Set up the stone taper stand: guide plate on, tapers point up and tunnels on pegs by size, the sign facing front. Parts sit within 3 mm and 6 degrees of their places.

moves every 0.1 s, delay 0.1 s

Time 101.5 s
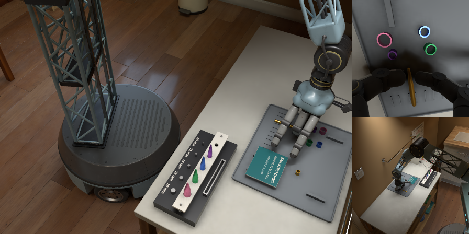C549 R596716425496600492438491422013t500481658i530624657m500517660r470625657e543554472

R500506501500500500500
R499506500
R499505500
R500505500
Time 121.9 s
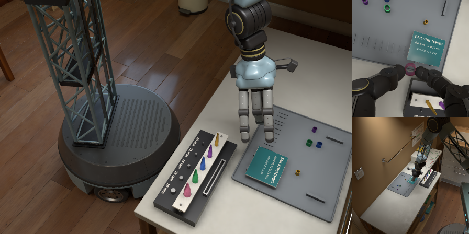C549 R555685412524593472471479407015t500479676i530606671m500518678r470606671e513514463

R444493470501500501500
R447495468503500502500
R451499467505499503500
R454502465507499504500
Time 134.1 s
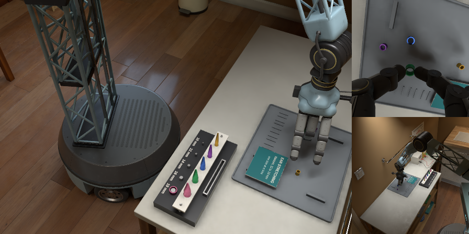C549 R593703415506600495472497404013t500480675i530605671m500517677r470610669e536543467

R444481507494506494500
R438479507493507494500
R434479507493507494500
R434479507493507494500
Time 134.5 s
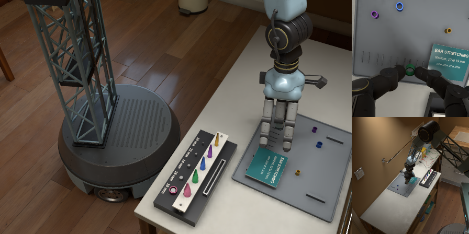C549 R571695417514598484463490408013t500480675i530605671m500517677r470610669e526524467

R434480505494508494500
R435481502495508494500e456472485
R438485494497508495500e454479480
R442489485500508497500e452486477
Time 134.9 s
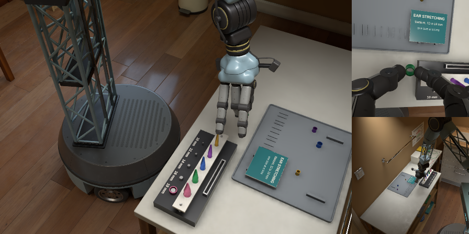C549 R544686419521594473452486413013t500480675i530605671m500517677r470610669e509510463

R447494472505509500500e451493473
R452498461509510502500
R457503452512510505500
R462508446513510507500
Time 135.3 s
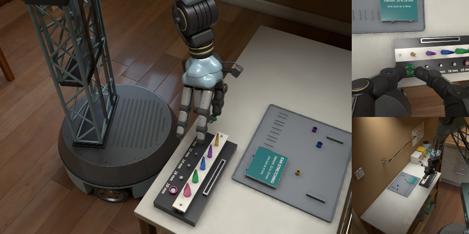C549 R521683409519595475441490420013t500480675i530605671m500517677r470610669e489506452

R468510445513509508500
R473511450512509507500
R479516460510507506500
R484524470507505505500
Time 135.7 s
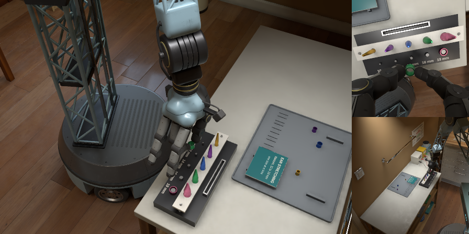C549 R507687387507599491431498427013t500480675i530605671m500517677r470610669e480515441

R491529482504503504500e504532481
R496531492
R498525498
R500518500
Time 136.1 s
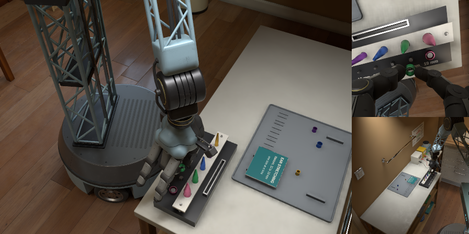C549 R502698379501600499428500431013t500480675i530606671m500517677r470611669e481528432

R501509500
hold
R500500501
hold
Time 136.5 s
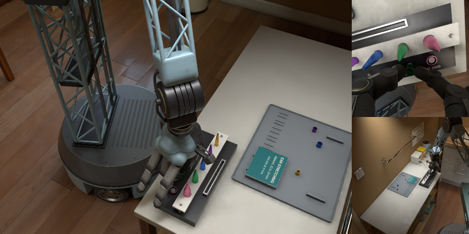C549 R502703378501600498428500431013t500480675i530606671m500517677r470611669e481532431

hold
R500500500
hold
R500502500
R500504500501500499500
R500505500
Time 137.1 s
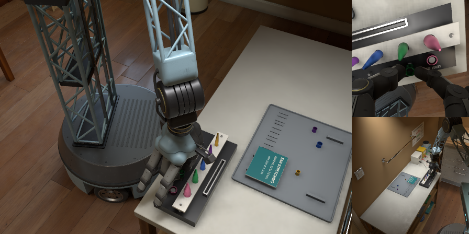C549 R502703378501600498428499431013t500480675i530606671m500517677r470611669e482532431

R500505500
R500505500
R500505500500500499500
R500504499
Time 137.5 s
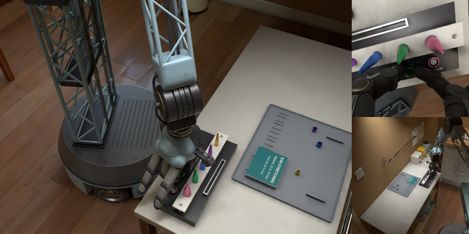C549 R502706379502600499428501431013t500480675i530606671m500517677r470611669e481534429

R500504499
R500505500
R500505501
R499505501
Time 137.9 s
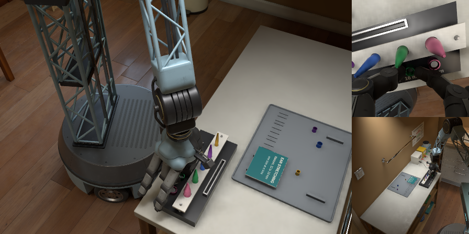C549 R502708378503600499428501431013t500480675i530606671m500517677r470611669e480536428

R500504500
hold
hold
hold
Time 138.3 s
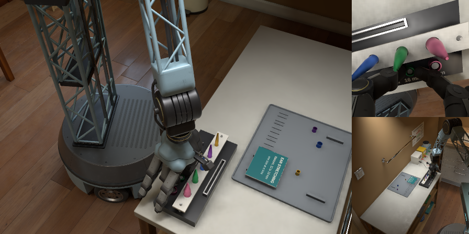C549 R502709378503600499428502431013t500480675i530606671m500517677r470611669e480537428

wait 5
R500499501t500501500m500498500r500502499
Rt500501500m500499500r500501500
R500499500t500499500m500501500
R500498500
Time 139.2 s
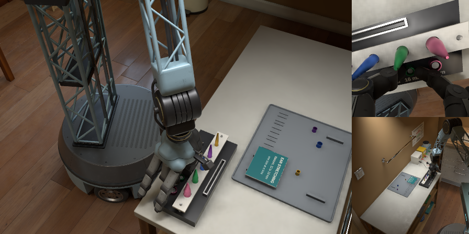C549 R502709378503600499428501431014t500480675i530606671m500517677r470612668e480537428

R500494500t500498500m500501500
R500489500m500501500
R500483500
R500478500t500499500i500509495m500502500r500507495
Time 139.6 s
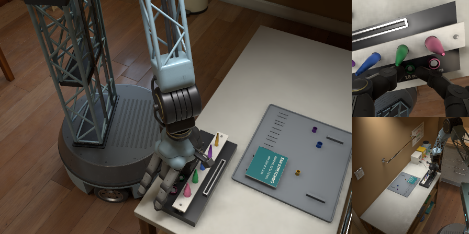C549 R502706378503600499428501431017t500478675i530606671m500518677r470610669e480535429

R501471500t500498500i500514491m500503500
R503466502i500514490
R510467504498499499500m500502501r500505496
R519473507496498497500i500505495r500505496
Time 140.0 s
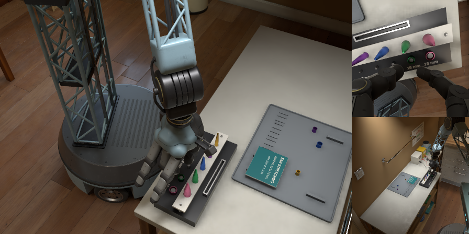C549 R503693379503600499428501431021t500476675i530619662m500521677r470615665e479526433

R530481512493497495500i500504496r500505496
R540486516491496494500i500504496r500505496
R550488520489495493500i500503497r500505495
R557488522487494492500r500505496
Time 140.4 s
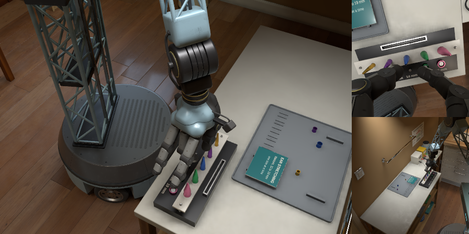C549 R517686384511599488431499427022t500476675i530620661m500522678r470621661e482517440

R560490523488493493500
R561493523489493494500i500503497
R562498523491494496500i500506494r500504496
R562504523494494498500
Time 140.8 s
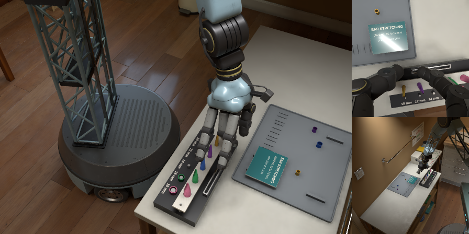C549 R542682393521594474438492422022t500476675i530618663m500522678r470622659e494513449

R563510523498494500500
R561515521501494502500r500504496
R560520521504493504500
R559523520506493505500
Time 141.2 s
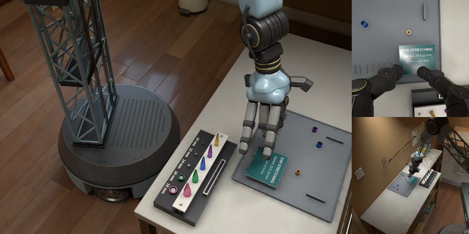C549 R568687402523594474445490417022t500476675i530619662m500522678r470622660e514518460

R558526519507494505500e535537508
R555526517507494506500e530540505
R550525515507494505500e526541503
R544523512507495505500e522540502
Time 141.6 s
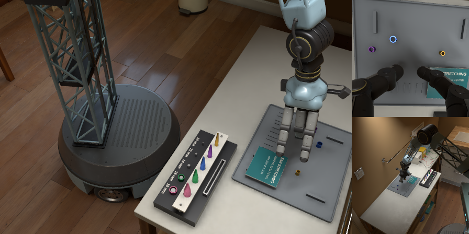C549 R591697410516598486454495411022t500476675i530619662m500522678r470622660e529533464

R533522504506497504500
R524521498505499504500
R515517495503500503500
R509511496502500502500
